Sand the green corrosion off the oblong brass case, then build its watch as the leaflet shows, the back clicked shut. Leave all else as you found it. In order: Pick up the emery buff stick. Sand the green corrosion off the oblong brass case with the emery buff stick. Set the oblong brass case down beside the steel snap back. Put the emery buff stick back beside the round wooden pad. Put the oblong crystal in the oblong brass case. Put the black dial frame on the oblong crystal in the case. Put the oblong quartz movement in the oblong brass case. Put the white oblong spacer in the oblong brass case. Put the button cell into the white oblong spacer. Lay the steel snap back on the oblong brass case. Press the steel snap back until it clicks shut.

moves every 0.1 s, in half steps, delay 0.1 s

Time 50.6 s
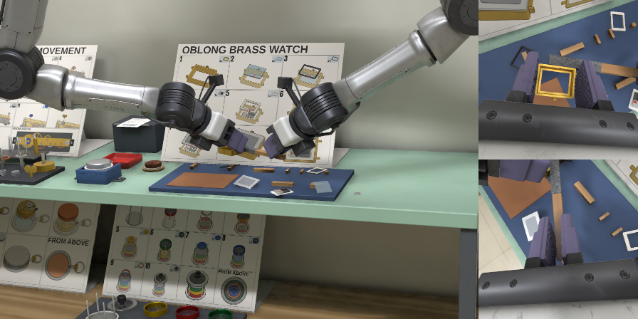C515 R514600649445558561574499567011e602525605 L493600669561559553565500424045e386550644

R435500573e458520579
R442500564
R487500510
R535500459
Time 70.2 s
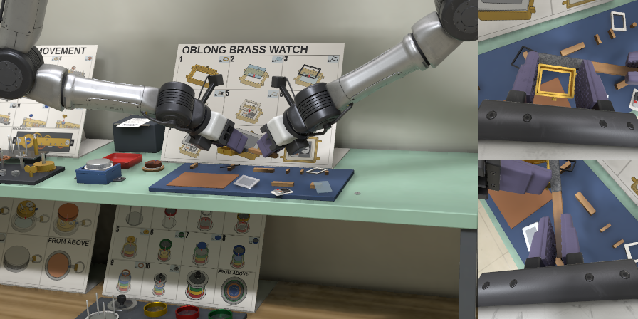C515 R513600651445557561573499568011e603525601 L494600669561559553566500425045e386550644

R467500538
R471500566497498498500
R504500567491498493500e495480580
R522500576484500485500e499458608 L504500498504500495500
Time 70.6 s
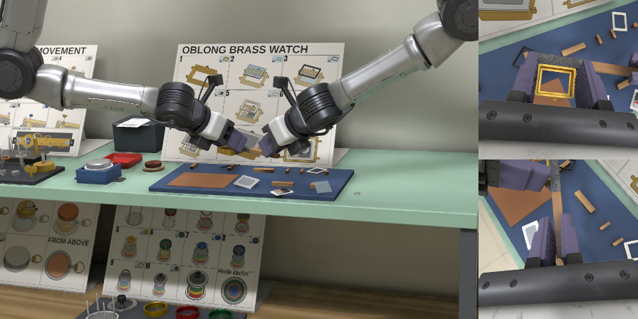C515 R510600658445558560573499568011e600525611 L493600670561559553566500425045e386550644

R513500587479498481500e487446633 L501500498507500491500
R504500579480498484500e480448622 L494498501513500487500
R502500555484500488500e479454595 L494498498514500486500
R503500525e485472554 L498498493511500486500
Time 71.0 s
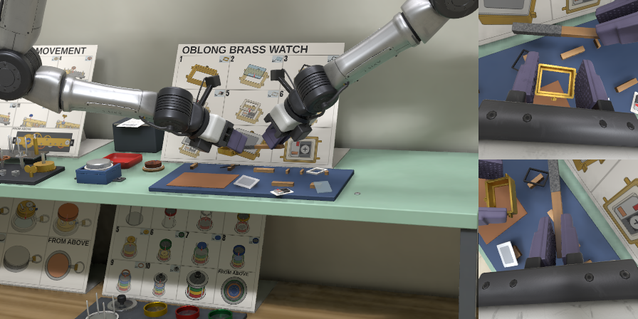C515 R513600674451571551572500569011e597515635 L493599670565551557566500425045e385551639

R501500508498500496500e493488522 L499500494509500489500
hold
L500500500
hold
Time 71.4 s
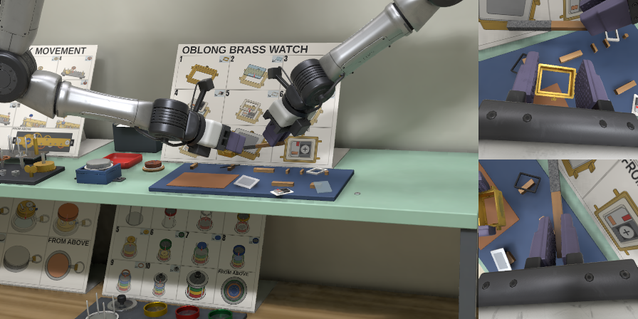C515 R513600675453574549572500569011e596514638 L493599669568544559566500425045e385551636

hold
R499500482503500505500 L500500500496500505500
R497500462510500510500 L502500501493500509500
R497500436516502512500 L503500502489500514500
